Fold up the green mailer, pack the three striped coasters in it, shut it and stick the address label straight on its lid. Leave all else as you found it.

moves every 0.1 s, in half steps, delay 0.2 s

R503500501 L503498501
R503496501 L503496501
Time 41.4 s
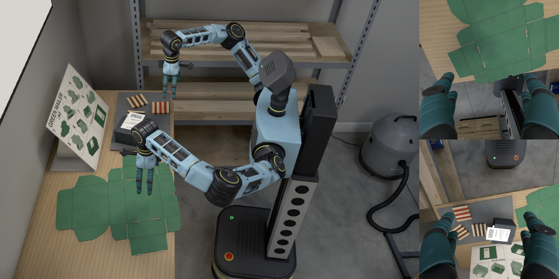C545 R474762594500600500491500400112t519434631i519566631m481566631r481434631e537722635 L462774477500600500509500600112t519566631i519434631m481434631r481566631e525731434

R503488501e496490498 L503488501e497488502
R503474501e496476498 L503474501e497476502
R503460501e497460499 L503460501e497460502
R503446501e498448497 L503446501e497448502
R503434501e498442497 L503434501e498440504
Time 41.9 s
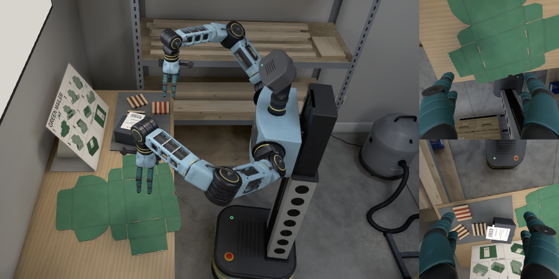C545 R474760594501600500491500400112t519434631i519566631m481566631r481434631e537721635 L462772477500600500509500600112t519566631i519434631m481434631r481566631e525730434

R503428501e497438495 L503428501e498436504
R503428501e497438495 L503428501e498436504
R503434501e498438497 L503434501e498438504
R503438501e498440497 L503436501e498440504
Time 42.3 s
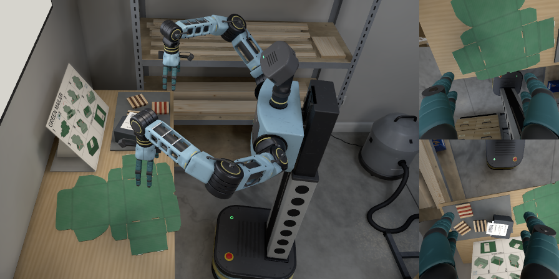C545 R474750594500600500491500400112t519434631i519566631m481566631r481434631e537712635 L462762477500600500509500600112t519566631i519434631m481434631r481566631e525722435

R503442501e499442498 L502442499e497442502
R503442501e497444499 L502442499e497442502
R503442501e497442499 L503442501e497442502
R503442501e497442499 L503440501e497440502
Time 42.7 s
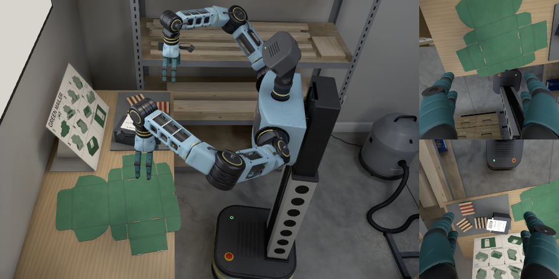C545 R474740594501600500491500400112t519434631i519566631m481566631r481434631e537702635 L462753477500600500509500600112t519566631i519434631m481434631r481566631e525712435

R503438501e498440497 L503436501e498440504
R503442501e498442497 L503440501e498442504
R503444501e496446498 L503444501e497444502
R503442501e496444498 L503442501e497444502
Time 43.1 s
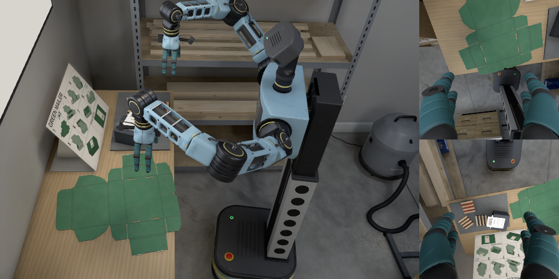C545 R474731594500600500491500400112t519434631i519566631m481566631r481434631e537693635 L462743477500600500509500600112t519566631i519434631m481434631r481566631e525703435

R503440501e496444498 L503442501e497442502
R503442501e496442498 L503442501e497442502
R503444501e497444499 L503444501e497442502
R503452501e498446501 L503452501e498444501
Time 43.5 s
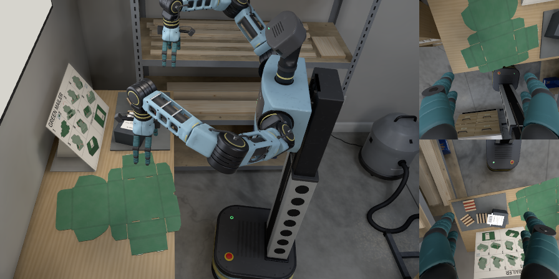C545 R474722594501600500491500400112t519434631i519566631m481566631r481434631e537684635 L462734477500600500509500600112t519566631i519434631m481434631r481566631e525694435

R503462501e497456502 L503462501e498454501
Re497472499 L503476501
hold
hold
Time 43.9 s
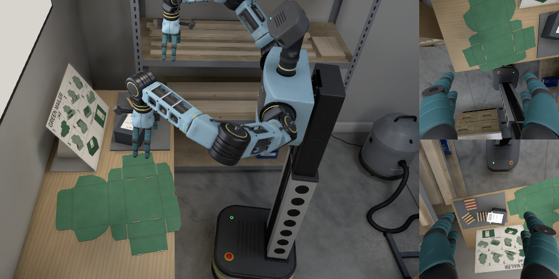C545 R474715593500600500491500400112t519434631i519566631m481566631r481434631e537676635 L462727477500600500509500600112t519566631i519434631m481434631r481566631e525685434

hold
hold
L502500506
L499510517507502500500
L493524538515506502500
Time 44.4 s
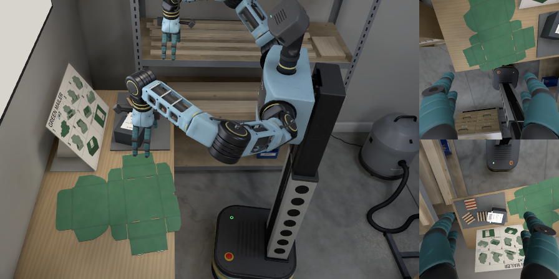C545 R474714593501600500491500400112t519434631i519566631m481566631r481434631e537674635 L462726477500600500509500600112t519566631i519434631m481434631r481566631e525684434

L487542562527510502500
L484556591540512503500
L481570620552512503500e470538509
L482576644566510503500e466548510
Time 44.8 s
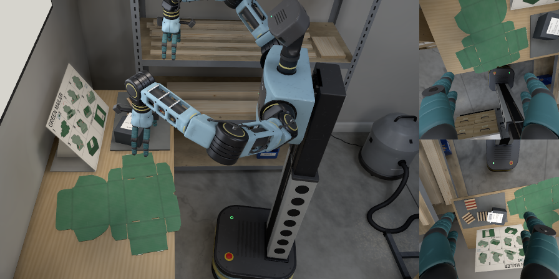C545 R474714593500600500491500400112t519434631i519566631m481566631r481434631e537674635 L461731483500600508512492599112t519566631i519434631m481434631r481566631e524685435

L481578665576506504500e466560510
L481576677588498504500e464572511
L479570681595486504500e468588509
L472564673598470502500e472598508
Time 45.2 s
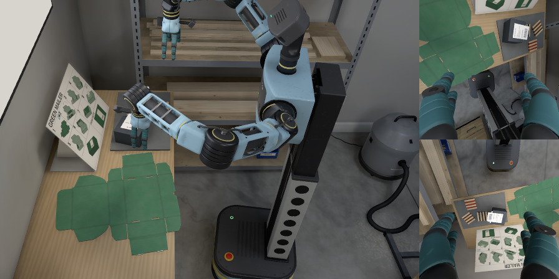C545 R474714594500600500491500400112t519434631i519566631m481566631r481434631e537674635 L457743506500591540518460590112t519566631i519434631m481434631r481566631e519692436

L460558655599452499500e476606510
L447562623596434494500e485616510
L435576584586414491500e495626508
L426602537572398483500e505630508
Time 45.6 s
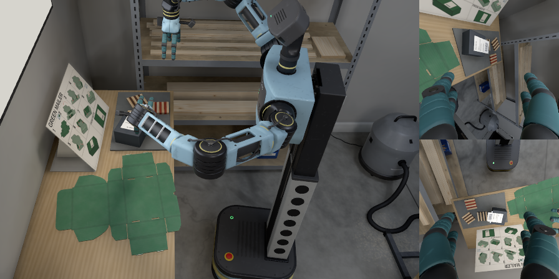C545 R474714594500600500491500400112t519434631i519566631m481566631r481434631e537674635 L452752534491560579507421561112t519566631i519434631m481434631r481566631e514705438

L430638487553384476500e519634507
L445676442534376464500e530634510
L468700419523370450500e536638520
L487682442527370431500e534642550
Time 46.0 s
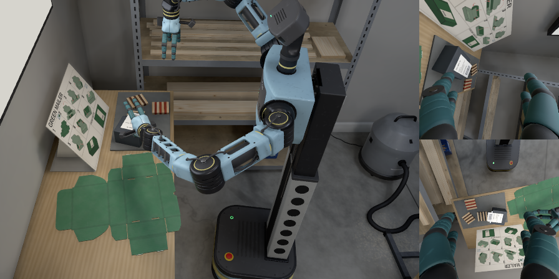C545 R474714594500600500491500400112t519434631i519566631m481566631r481434631e537674635 L440767541451531582477405522112t519566631i519434631m481434631r481566631e513724440

L494632487547374416500e529640583
L497588514567376404500e526628604
L508572502578370394500e528610608
L530574472577364390500e531588594
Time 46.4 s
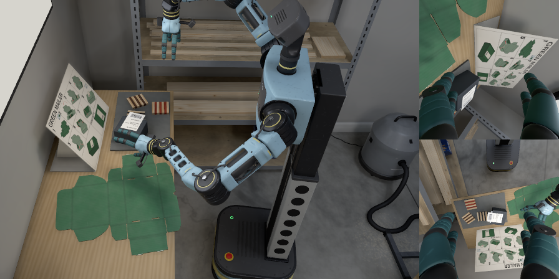C545 R474714593500600500491500400112t519434631i519566631m481566631r481434631e537674635 L435792533421543544444421477112t519566631i519434631m481434631r481566631e518745445

L557578448567366389500e532568577
L581576442556378394500e530552564
L597566451544394401500e529540553
L603554464533410410500e526532545
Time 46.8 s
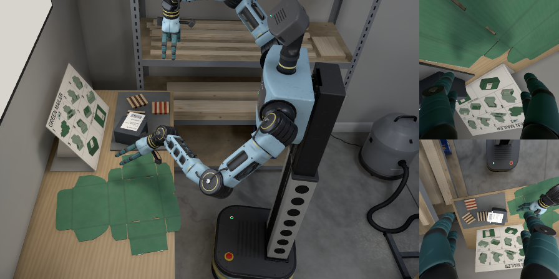C545 R474714594501600500491500400112t519434631i519566631m481566631r481434631e537674635 L439804529435575515453476415112t519566631i519434631m481434631r481566631e523760460

L596540475523428424500e519526538
L582528484516446438500e515520531
L562516489512462455500
L539508494506478472500
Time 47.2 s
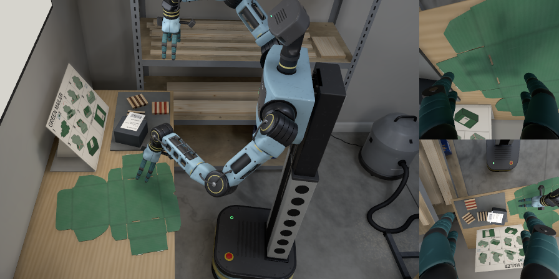C545 R474714594501600500491500400112t519434631i519566631m481566631r481434631e537674635 L454813523470595508495507400112t519566631i519434631m481434631r481566631e527766466

hold
hold
L503500498501498497500
L502498499
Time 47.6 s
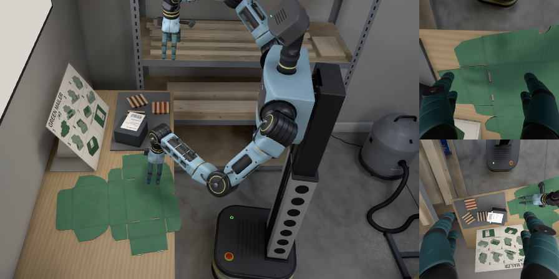C545 R474714594500600500491500400112t519434631i519566631m481566631r481434631e537674635 L461815522484598509509510401112t519566631i519434631m481434631r481566631e529768469

hold
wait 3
L503498498
hold
hold
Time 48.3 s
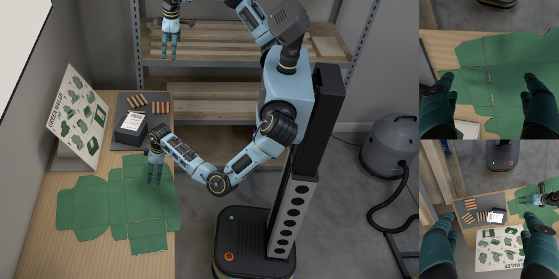C545 R474714594500600500491500400112t519434631i519566631m481566631r481434631e537674635 L461815522485599509510511401112t519566631i519434631m481434631r481566631e529768469

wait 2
R502502496498498501500
R503508489494492499500
R505520478486482497500
R505532464477470493500
R509546447465458494500
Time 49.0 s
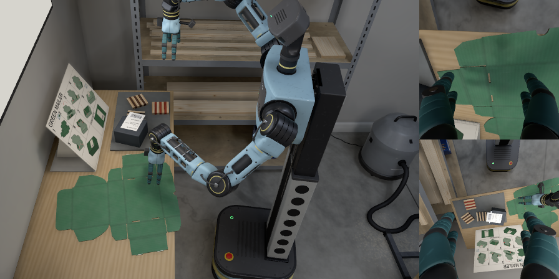C545 R474715593501600499493499400112t519434631i519566631m481566631r481434631e537674635 L461815522485599509510511401112t519566631i519434631m481434631r481566631e529768469

R512554433454448494500
R517560418440440495500e482556523
R522560408429434500500e481566526
R529554399416432506500e484576531
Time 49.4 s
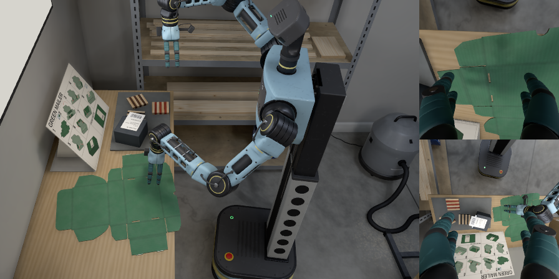C545 R475722584507598481515480403112t519434631i519566631m481566631r481434631e535679637 L461815522485599509510511401112t519566631i519434631m481434631r481566631e529768469

R530544394405434515500e488588534
R529532396397440524500e495598536
R523520405389452534500e503606538
R513506419386468544500e514610541
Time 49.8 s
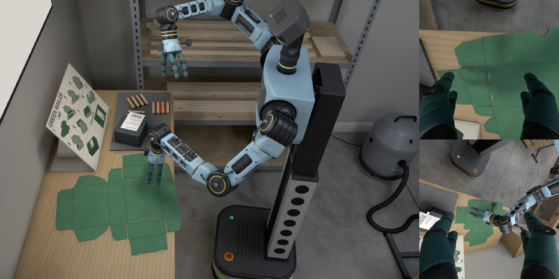C545 R479730568518582445547444432112t519434631i519566631m481566631r481434631e532690642 L461815522485599509510511401112t519566631i519434631m481434631r481566631e529768469

R498496437385486554500e527612542
R480492461390510562500e536616539
R449498483402538566500e547612537
R401514494423572558500
